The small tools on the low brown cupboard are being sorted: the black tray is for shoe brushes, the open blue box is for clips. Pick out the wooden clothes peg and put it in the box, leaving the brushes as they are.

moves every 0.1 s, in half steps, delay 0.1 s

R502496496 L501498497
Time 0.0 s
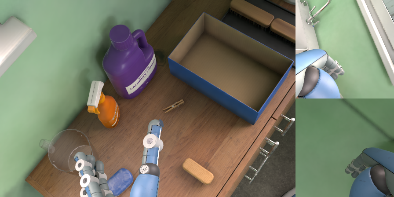C568 R573674424402509481482506598154t526483696i537667699m507668700r478668694e752677392 L460689296482514597588457522154t526517696i537333699m507332700r478331694e502613148

Li499500500m500503500
Li496500500m500531498r500517502
Li493500499m501570477r500566490
Li491500499m503586440r502594454
L501496494m503563432r504581417
Lm503527451r504538425
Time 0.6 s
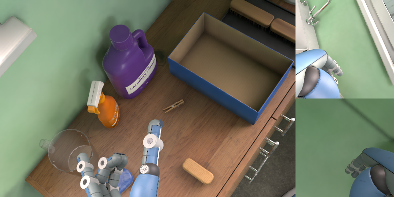C568 R573674424402508481482507598154t526483696i537667699m507668700r478668694e752677391 L460689296482514597588457522117t526518696i529333698m509416659r479415667e502613148

hold
Lm500502490
Lm500501493
Lr500500499
L502498499t500495501i500512502m500500498
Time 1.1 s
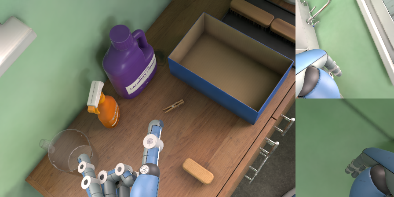C568 R573674424402509481482507598154t526483696i537667699m507668700r478668694e752677392 L460689296482514597588457522110t526518696i527333697m510430621r482435607e502613148

L503500505495504503500t500488502i500519502
L505502514489508508500t500488501i500517501
L506506523482514513500t500487501i500513500
L509510530475518517500t500492500i500513500
L513512537473522521500t500493500i500514500
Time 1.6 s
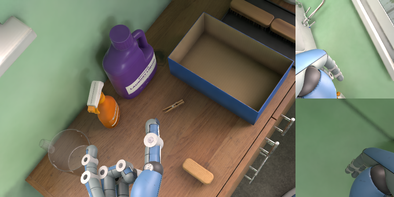C568 R573674424402509481482507598154t526483696i537667699m507668700r478668694e752677392 L461690299486520597591463520084t527502698i527355699m510430620r482435607e502610151

L515514543470526523500t500492499i499513500
L517516549470528523500t500490500i499513500
L518518553470530523500t500489500i500512495
L517520556473532524500t500488500i502512488
L518522558473534524500t500489500i504513480
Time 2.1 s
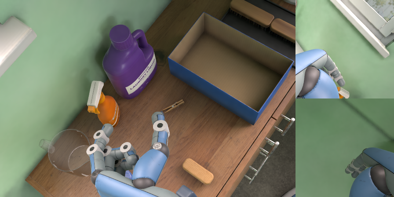C568 R573674424402509481482507598154t526483696i537667699m507668700r478668694e752677392 L465695309500538593598481508059t527488698i527378697m510430620r482435607e504601163

L521524561476536524500t500489500i504511484
L521526566477538523500t500490497i502509491
L524530573480540521500t501489491i500503498
L527536581483542517500t502488484i500503500
L530546592486544515500t502489481
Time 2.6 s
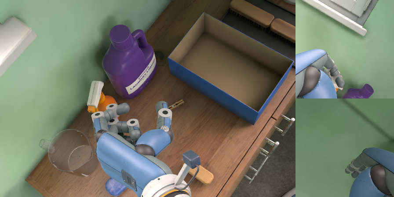C568 R573674424402509481482507598154t526483696i537667699m507668700r478668694e752677392 L470701323517554583598496483034t528470693i531392678m510430620r482435607e503598177

L531558598488544511500t501489486
L530578592489538508500t500495497
L527598581490532507500t500499504i501506498m500500497r500500498
L522616563489524508500t500504503i500501500m500499500r499500500
L520626550489518508500t500499496r500500501
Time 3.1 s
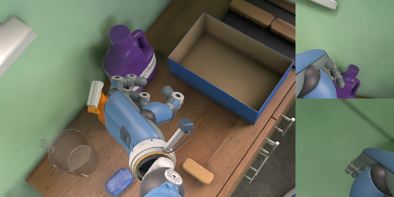C568 R572674424402509481482507598154t526483696i537667699m507668700r478668694e752677392 L477717341535563569589499455021t529460681i531396678m511430618r482435606e494609192

L515632536487512509500m500500502r500500501
L513636530487510509500t500497496i500499500
L510640522485506510500t500497499
L510642518485504510500
L506640513485502513500
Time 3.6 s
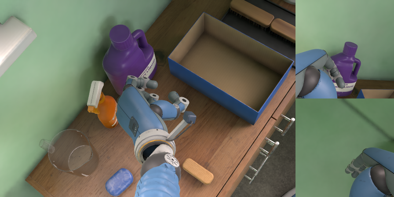C568 R573674424402509481482507598154t526483696i537667699m507668700r478668694e752678391 L480745349538572558584499446020t529457676i531394678m511430620r482435607e488624209

L506636508485502513500
L505628507486500512500
L505616504485500510500
L503602501488498511500
L503584501490498510500
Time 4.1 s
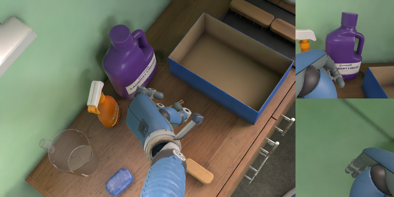C568 R573674424402509481482507598154t526483696i537667699m507668700r478668694e752677391 L481772351534580549583499444019t529456676i531394678m511430620r482435607e489636227

L503568498491498508500
L502552499
L501532497
hold
L499504496498498501500
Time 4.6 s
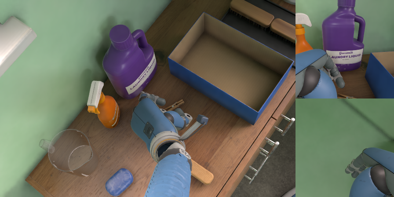C568 R573674424402509481482507598154t526483696i537667699m507668700r478668694e752677391 L481785351531583546583500444019t529456676i531394678m511430620r482435607e491643236

hold
hold
hold
L502498499
L502500503
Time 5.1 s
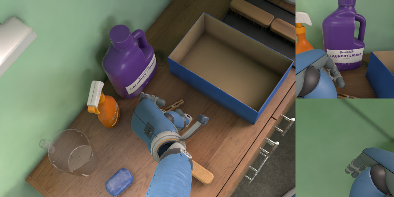C568 R573674424402508481482507598154t526483696i537667699m507668700r478668694e752678391 L481785351530584545583500445019t529456676i531394678m511430620r482435607e491643238

L505502507
L506504508
L507504507
L506506508
L505506507
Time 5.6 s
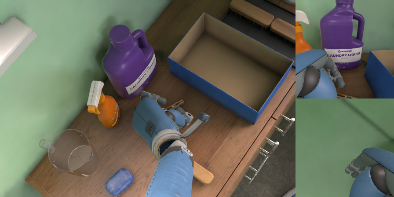C568 R573674424402509481482507598154t526483696i537667699m507668700r478668694e752677391 L482787352530584545583500445019t529456676i531394678m511430620r482435607e492643239

L505506507
L503506505
L503506505
L505508504
L505510504498500501500
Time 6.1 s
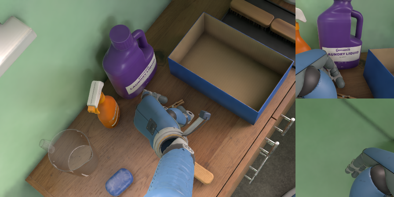C568 R573674424402509481482507598154t526483696i537667699m507668700r478668694e752677391 L482788354530584545583500445019t529456676i531394678m511430620r482435607e492645241

L503510501
L502510499
L501510497501500502500
L501510497
L501496497500500500500
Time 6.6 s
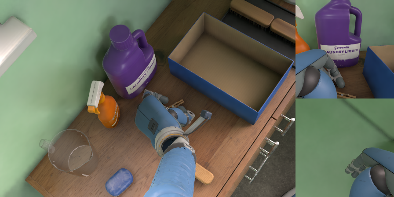C568 R573674424402508481482507598154t526483696i537667699m507668700r478668694e752677391 L483791355530584545583500445019t530456676i531394678m511430620r482435607e493647243

L501496497
Lt500499501
hold
hold
hold
Lt500498500i500502500
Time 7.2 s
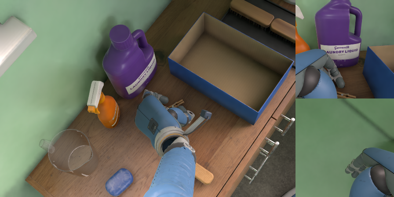C568 R573674424402508481482507598154t526483696i537667699m507668700r478668694e752677391 L483791355530584544583500445018t530456676i531394678m511430620r482435607e493647243

Lt499495500i500505500
hold
Lt500496500i501505500
Li501505500
Li501505500
Lt500498500i500505500
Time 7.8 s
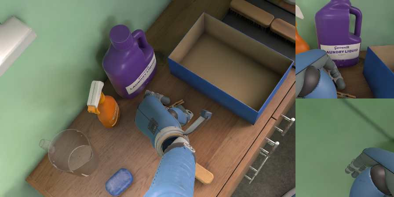C568 R573674424402508481482507598154t526483696i537667699m507668700r478668694e752677391 L483791355530584544583500445010t530450676i532400678m511430620r482435607e493647243

Lt499497500i500505500
Lt499496500i500505500
Lt500496500i501505500
Lt500496500i501505500
Lt500496500i501505500
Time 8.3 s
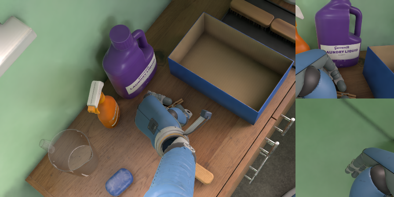C568 R573674424402508481482507598154t526483696i537667699m507668700r478668694e752677391 L483791355530584545583500445002t530447676i533408679m511430620r482435607e493647243

Lt499496500i500505500
Lt500500499i500501499
Lt500498498i500502498m500500497r500500498
Lt501496497i501504497m500501495r500500495
Lm500501495
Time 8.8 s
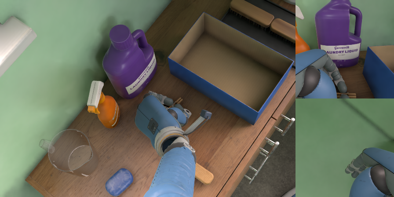C568 R573674424402508481482507598154t526483696i537667699m507668700r478668694e752677391 L483791355530584545583500445000t530445676i533411678m511430619r482435606e493647243

L501488497t500497499i500502499m500500495r500500495
L501476497t500498500i500501500m500500495r500500495
L501458497504500499500m500500495
L501442497506498498500i500502500m500500495r500499496
L503428498511498492500m500499497r500498498
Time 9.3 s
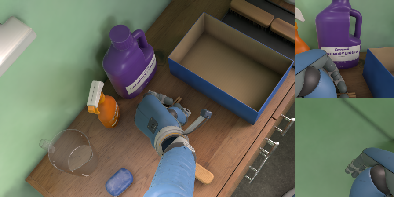C568 R573674424402508481482507598154t526483696i537667699m507668700r478668694e752678391 L483788355530584545583500445000t530443676i533412678m511431611r482435598e493645243

L504416499516498489500t500497499i500503499m500499498r500498498
L504420499521498485500m500499498r500499498
L506428501521498485500i501504498m500499497r500499497
L504450499516500489500t501496499m500499496r500499496
Lt501495498i501505497m500499496
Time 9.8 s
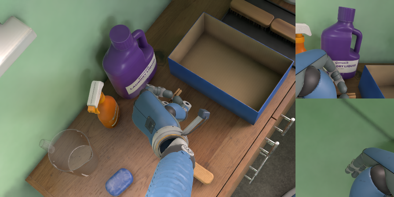C568 R573674424402508481482506598154t526483696i537667699m507668700r478668694e752678391 L484773356534577554585500447000t530443676i533412679m511429606r482433594e489641231

Lm500499497r500499498
L502494499503500498500t500496498i500504498r500499498
Lt500497499i500503499
Lt500498499i500502499m500501502r500501501
L503492498505500497500m500501503r500501504
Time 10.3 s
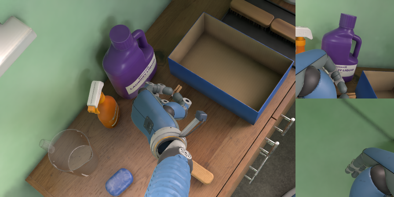C568 R573674424402508481482507598154t526483696i537667699m507668700r478668694e752678391 L484770356536574557585500447000t530443676i533412679m511428602r482431590e487642226

L507478500510498493500m500501504r500501504
L512458504516498489500r500501503
L521436512524496486500
L533422526527494483500
L551416542524490486500t501497499i501503498m500500501r500500501
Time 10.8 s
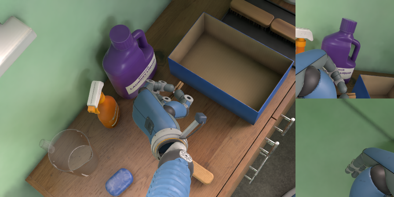C568 R573674424402509481482507598154t526483696i537667699m507668700r478668694e752678391 L486764357539567563585500448000t530443676i533412679m511429606r482433595e484645220

L567420561516488491500r500499500e518476551
L581434575500486500500t501496499i501504498m500500498r500499498e539446595
L585454580484486509500i501505498m500499496r500499497e561428630
L581472575471488515500t500495498r500499496e582410643
L573486566462490519500m500499497e603402652
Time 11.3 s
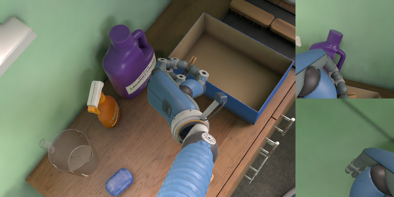C568 R573674424402508481482507598154t526483696i537667699m507668700r478668694e752678391 L498750370536561571590500455000t530443676i534412679m511429605r482432593e488639228

L566496559458492520500t501494498i501506498e624402657
L560502555456492521500i501506497e643408656
L554508553456492521500e656424655
L554518553458492520500e662446648
L558534555458492520500e646490640
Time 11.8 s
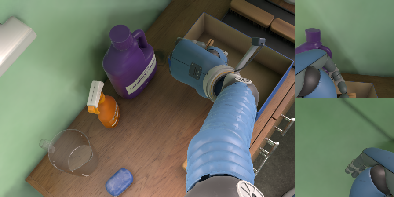C568 R572674424402508481482507598154t526483696i537667699m507668700r478668694e751677392 L510751382523581554592499462000t530443676i534413679m511428602r482431591e510621256

L560554558461492517500e612538622
L557576550472492512500e556590595
L552594539483494507500e510626566
L534600525493494505500e486634544
L522596514e487622534
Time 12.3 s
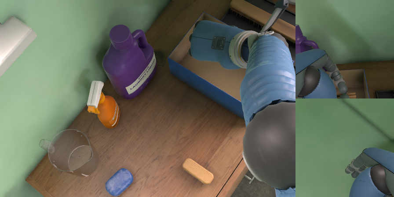C568 R573674424402509481482507598154t526483696i537667699m507668700r478668694e751677392 L520763392513593533594499467000t530443676i534413679m511428602r482431591e528627277

L513588508e494602526
L509578503e490594517
L506566501e482590505
L503556498e483584504
L501544497e492566506
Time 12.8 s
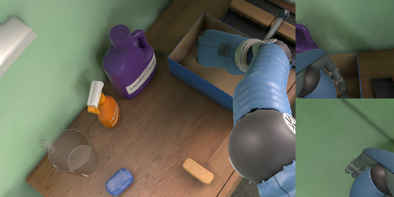C568 R573674424402509481482507598154t526483696i537667699m507668700r478668694e751677392 L523781395511594533595500468000t530443676i534413679m511428602r482431591e525646281

L501532497e501548509
Li500505498m500500499r500499499
L502506496t499497499i500502500
Li500503499
Lt500496499
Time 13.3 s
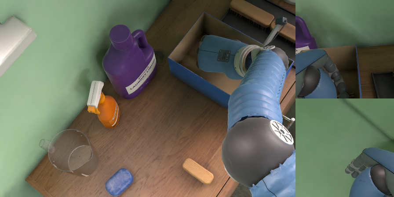C568 R573674424402509481482507598154t526483696i537667699m507668700r478668694e751677392 L523788395511594533595500468000t531439675i534417677m511428601r482431590e524654281

hold
L501496497
Lt500500499i500499500m500500503r500502503
L501494497t499507501i498490501m500504507r500504509
L501484497t499513503i498482501m500502509r500503510
L501472497t500514503i498483501m500501515r500504511
